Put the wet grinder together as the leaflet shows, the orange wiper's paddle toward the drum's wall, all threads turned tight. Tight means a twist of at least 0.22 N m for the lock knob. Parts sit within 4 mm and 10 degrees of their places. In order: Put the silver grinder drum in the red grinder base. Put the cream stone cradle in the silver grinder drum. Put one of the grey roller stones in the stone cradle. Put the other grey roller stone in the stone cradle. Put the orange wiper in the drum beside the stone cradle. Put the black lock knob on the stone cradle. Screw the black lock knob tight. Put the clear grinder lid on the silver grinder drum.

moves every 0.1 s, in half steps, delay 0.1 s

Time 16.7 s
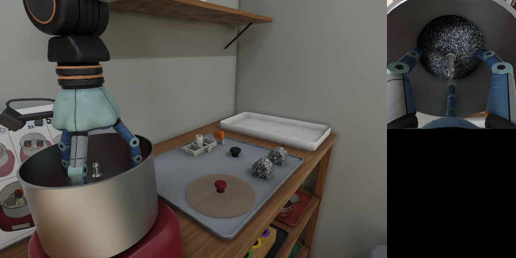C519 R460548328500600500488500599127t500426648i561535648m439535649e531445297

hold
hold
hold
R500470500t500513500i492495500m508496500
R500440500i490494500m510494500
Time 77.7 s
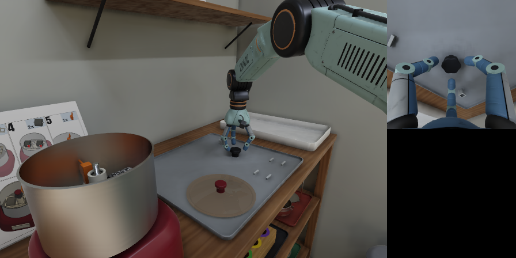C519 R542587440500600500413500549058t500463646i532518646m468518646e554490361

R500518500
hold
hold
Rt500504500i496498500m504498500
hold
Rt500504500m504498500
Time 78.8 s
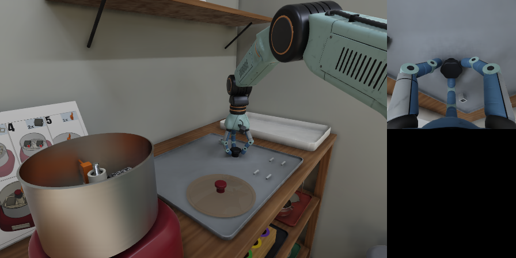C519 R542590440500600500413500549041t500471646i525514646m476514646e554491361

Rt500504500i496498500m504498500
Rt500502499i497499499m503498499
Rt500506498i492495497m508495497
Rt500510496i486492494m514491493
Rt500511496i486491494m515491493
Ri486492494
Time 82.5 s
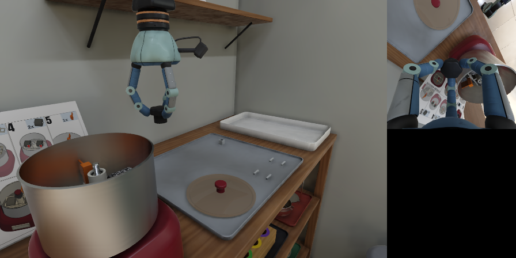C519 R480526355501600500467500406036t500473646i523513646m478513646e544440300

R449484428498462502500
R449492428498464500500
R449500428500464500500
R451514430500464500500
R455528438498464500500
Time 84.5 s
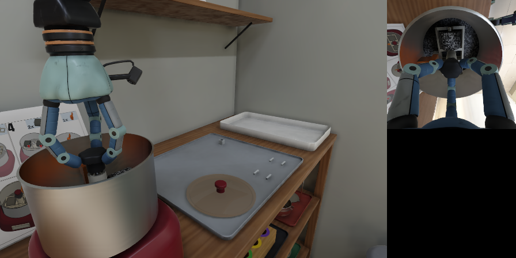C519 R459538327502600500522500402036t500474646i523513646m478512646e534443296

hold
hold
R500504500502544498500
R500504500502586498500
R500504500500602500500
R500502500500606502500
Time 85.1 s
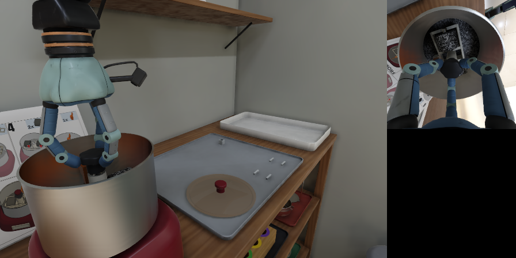C519 R459538327502600501482501402036t500473646i523512646m478512646e534443296

R500502500502606500500
R500504500502606500500
R500502498500606500500
R502502498500604500500
R500502498500606500500
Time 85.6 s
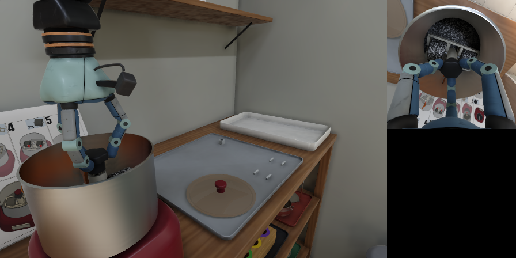C519 R459538327502600501408502461036t500473646i523512646m478512646e534443296

R500502498500604500500
R500502498502604500500
R500502498502604500500
R500502498500606500500
R500502498500606502500
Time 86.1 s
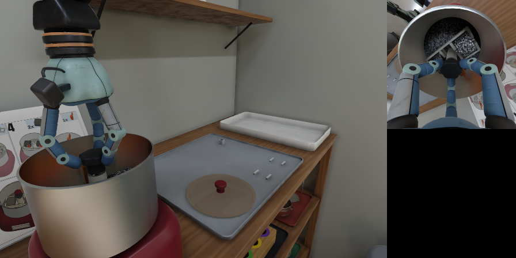C519 R460538328502600501416502554036t500474646i522513646m478512646e533443296

R500502498502604500500
R500502498502604500500i488491494
R498502498500604500500
R498502498500606502500
R498502498502604500500
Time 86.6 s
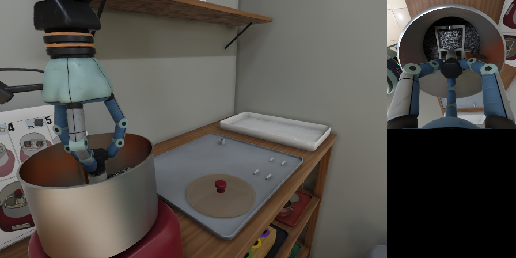C519 R460538328502600500497500600036t500474646i522513646m478513646e534443296

R498502498502604500500
R498502498502606500500
R498502498502606502500
R498502498502606502500
R498502500500604500500
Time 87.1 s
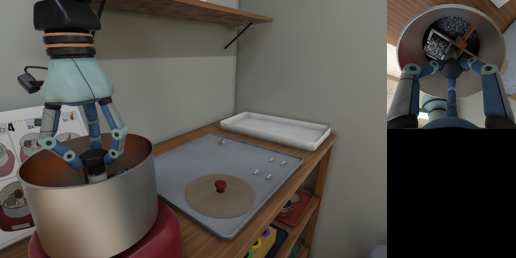C519 R460538327502600501581498559036t500474646i523513646m478513646e534443296

R498502500500606500500
R498500500502598500500
R498500500502562500500
R498502500500520500500
Rt500509496i487493495m511492495
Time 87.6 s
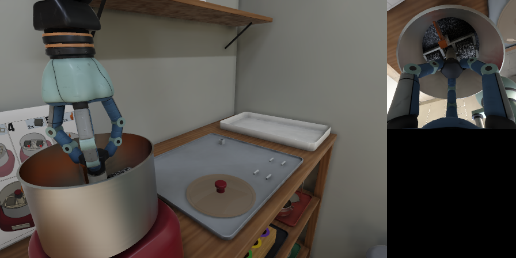C519 R460538327502600501599498487036t500474646i523513646m479513646e534443296

R500500500500500500500t500511496i486492494m512491494
Rt500508497i489494496m509493496
Rt500503499i496498499m503498499
Rt500499500i501500500m499501500
R498502500t500497500i503501500m497502500
Rt500495500i504502500m496502500
hold
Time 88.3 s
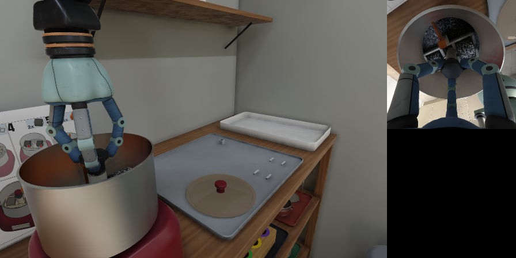C519 R459538327502600501599498486041t500472646i526514646m476515646e533443296

Rm497502500
Rt500498500i501501500m497501500
R500500500500494500500i501501500
R500500500500456500500
R500500500500414500500
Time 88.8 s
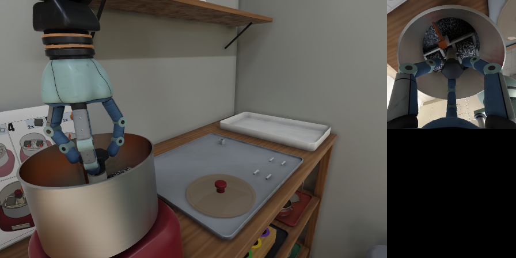C519 R459539327502600501600498493049t500467646i528516646m472517646e533443296

R502500500498396500500m499500500
R502500500498394500500
R500500500498394500500
R500500500500392500500
R500500500500392500500
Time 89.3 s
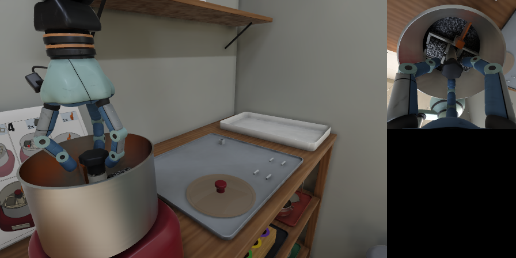C519 R459539327502600500563498578050t500467646i529516646m471517646e534443296

R500500500498392498500
R500500500498392498500
R500500500498394500500
R500500500500394500500
R500500500500392500500
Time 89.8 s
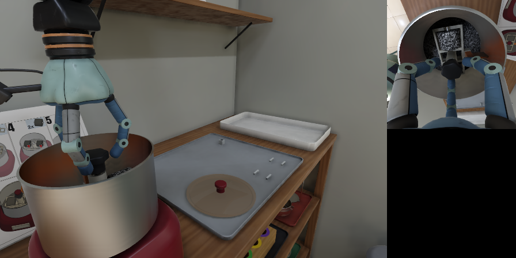C519 R459538327502600500468500595050t500467646i529516646m471517646e534443296

R500500500498392500500
R500500500498394498500
R500500500500392498500
R500500500498392500500
R500500500498392500500
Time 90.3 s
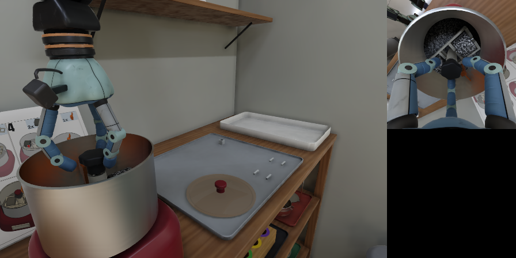C519 R459538327502600501403502524050t500467646i529516646m471517646e534443296

R500500500498392500500
R500500500500392500500
R500500500500392500500
R500500500500394498500
R500500500498392498500
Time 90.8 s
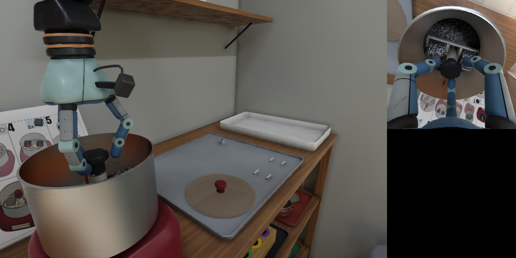C519 R460538327502600501428502431050t500467646i529516646m471517646e534443296

R500500500498392500500
R500500500498392500500
R500500500500392500500
R498500500500400500500
R500500500500436500500
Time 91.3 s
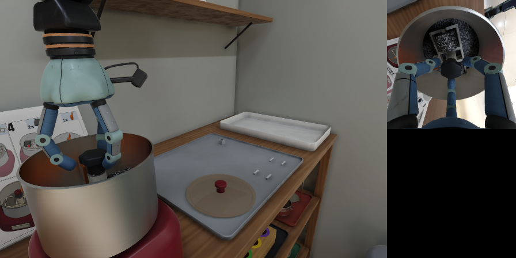C519 R459538327502600501519500402050t500467646i529516646m471517646e534443296

hold
hold
Rt500504500i496498500m504498500
hold
Ri496498500
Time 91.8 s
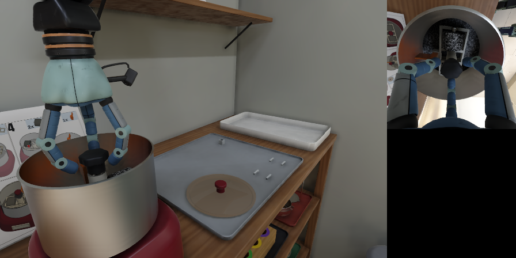C519 R459539327502600501538500407046t500469646i527515646m473516646e534443296

Rt500504500i496498500m504498500
Ri496498500m504498500
Rt500499500i500501500m504498500
Rt500498500i501500500m504498500
Rt500504499i494497498m504497498
Rt500510497i488493495m510494495
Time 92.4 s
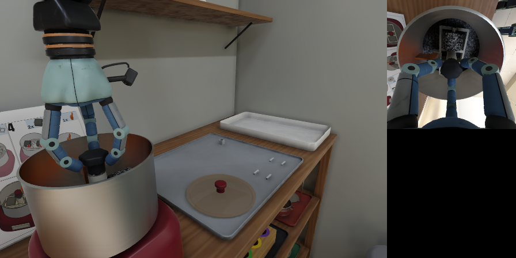C519 R459538327502600501537500407038t500472646i524514646m478513646e534443296

Rt500513496i483491493m514492493
R500500500500506500500m514492493
R500500500500544500500t500508498i489494496m509495496
R500500500500584500500
R500500500500604500500
R500500500502608500500t500508497m510494496
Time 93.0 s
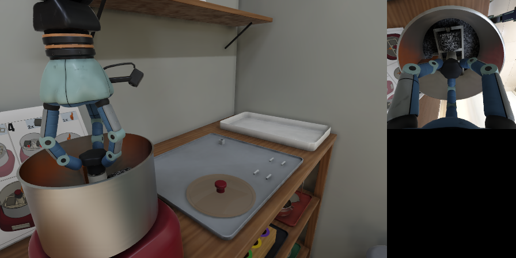C519 R459539327502600501497501400037t500473646i523513646m478513646e533443296

R500500500502608500500t500510496i487493495m512493495
R500500500500608502500t500511496i486492494m513492494
R500500500500608502500i485492494m514492494
R500498498502608500500
R500498498502608500500t500511496
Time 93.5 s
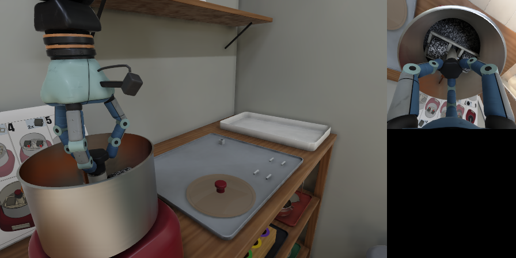C519 R459539327502600501414502450036t500473646i523513646m478513646e533443296

R500500500500606500500
R500498500500606502500
R500498498502608502500
R500500498502608500500
R500498498500608500500
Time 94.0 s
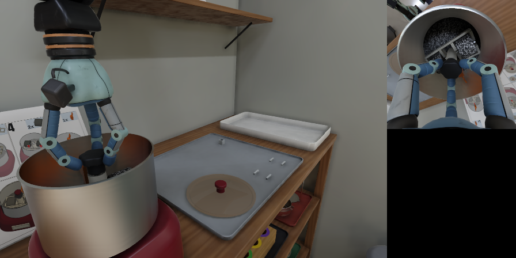C519 R459539327502600501411501546036t500473646i522513646m477513646e533443296

R500498498500608500500
R500498498502606500500
R500498498502606500500
R500498498502608502500
R500498498502608502500m516492493
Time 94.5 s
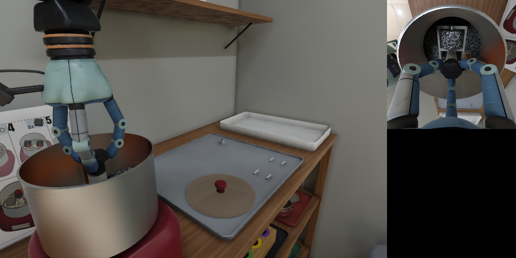C519 R460539327502600500491500600036t500474646i522514646m477513646e534443296

R498498498502606500500
R498498498500608500500
R498498498500608500500
R500498500502608500500
R498498498502608500500
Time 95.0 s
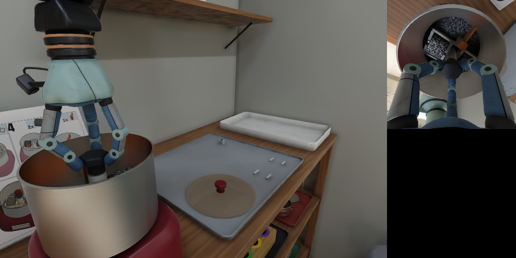C519 R460539327502600500579498561036t500474646i523514646m478514646e533443296

R498498498502608500500
R500498500502598500500
R500498500500562500500
R500498500500524500500
Rt500508497i486493494m512492495
